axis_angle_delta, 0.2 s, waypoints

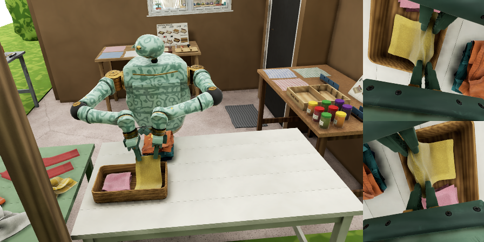R 516 -97 932, 11 19 -97, 99 -4 11, 10. L 511 -17 934, 11 -19 -98, -99 0 -11, 8. Base. Camera 1639 85 1736, -88 3 -48, 6 100 -5

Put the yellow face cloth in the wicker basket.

right position: -0.1 0.0 0.0; rotation: -0.42 0.90 0.07 0.1; gripper: 0.6
left position: 0.0 0.0 0.0; rotation: 0.19 0.66 -0.73 0.3; gripper: 0.5
base: 0.0 0.0 0.0
